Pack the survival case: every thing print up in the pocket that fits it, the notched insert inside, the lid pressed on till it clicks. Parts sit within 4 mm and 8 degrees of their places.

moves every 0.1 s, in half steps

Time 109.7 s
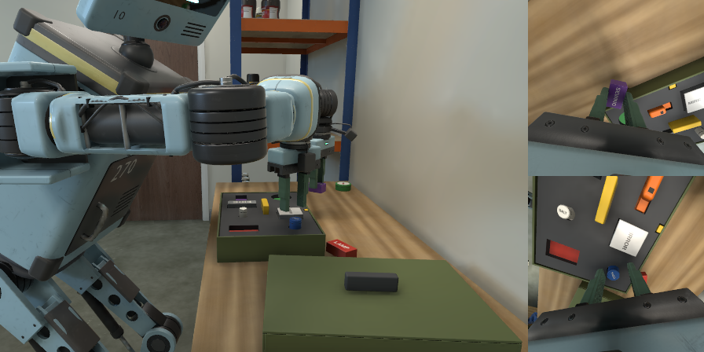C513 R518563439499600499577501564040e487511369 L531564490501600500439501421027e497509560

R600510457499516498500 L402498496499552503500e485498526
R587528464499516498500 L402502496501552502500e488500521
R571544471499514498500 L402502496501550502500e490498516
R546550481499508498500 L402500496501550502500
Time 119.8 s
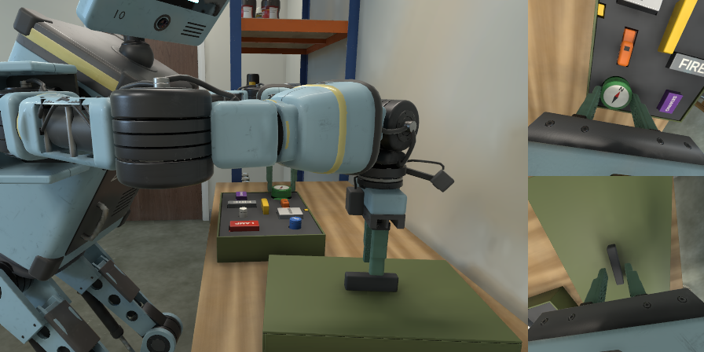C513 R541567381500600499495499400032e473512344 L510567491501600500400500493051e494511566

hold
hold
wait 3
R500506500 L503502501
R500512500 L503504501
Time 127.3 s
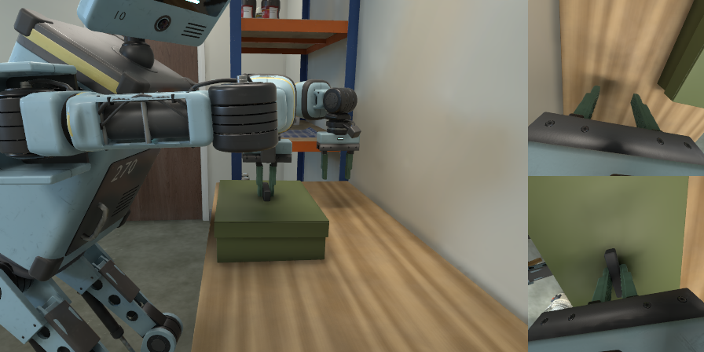C513 R501562462500600500600500509016e491509385 L550563508501600500400501493056e495509563

R498486501
R500490500
R500494500
hold
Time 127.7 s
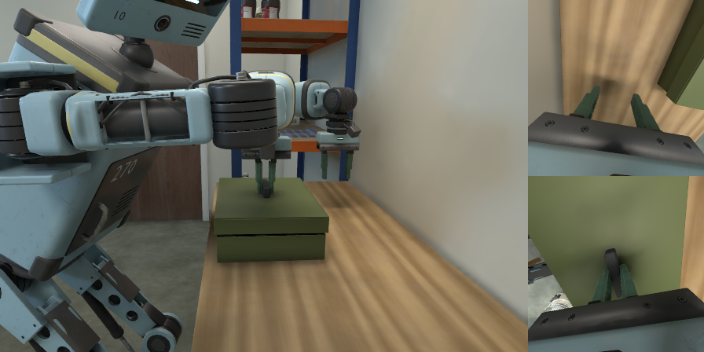C513 R500560462500600500600500509016e491508385 L550563508501600500400501493056e495509563

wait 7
R500500500
R500502500501498497500
R500504500
R497504499500500500500
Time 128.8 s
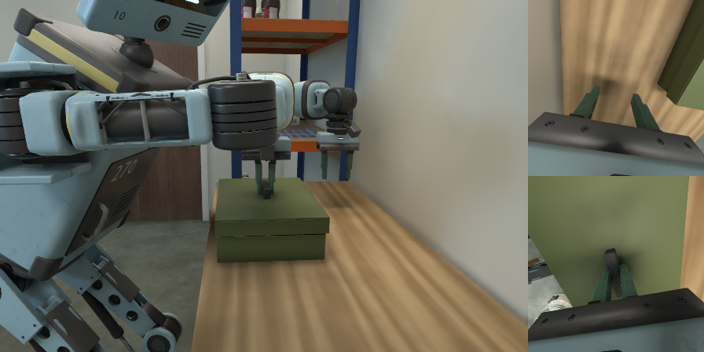C513 R500561462501600501600499510016e491509385 L550563508501600500400501493056e495509563

R500506500
R500508500
R500508500
R500504500
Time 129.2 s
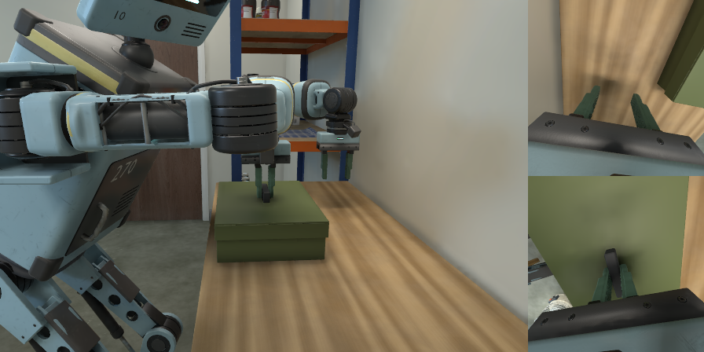C513 R500563462501600500600499509016e491510385 L550563508501600500400501493056e495509563

R500500500
R500500500
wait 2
R500506500
R500512500e500500500
R500520500e500504500
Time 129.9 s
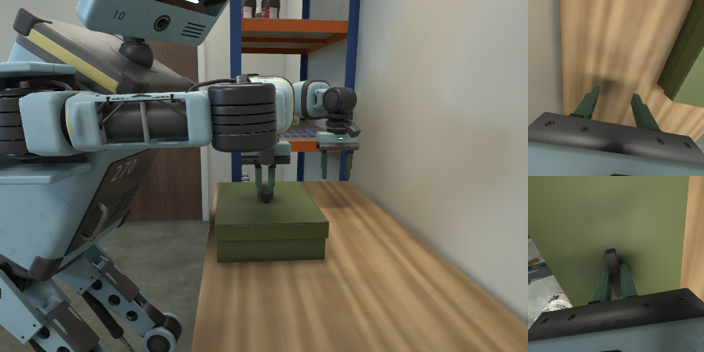C513 R500563462501600500600499509016e491510385 L550563508501600500400501493056e495509563

R500526500
R500534500
R500540500
R500542500
R500542500
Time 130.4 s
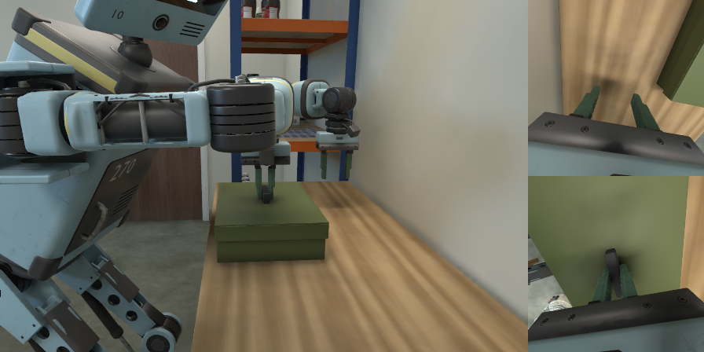C513 R500564462501600501600499509016e491510385 L550563508501600500400501493056e495509563

hold
hold
R500542500
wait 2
R500532500
R500520500
R500510500
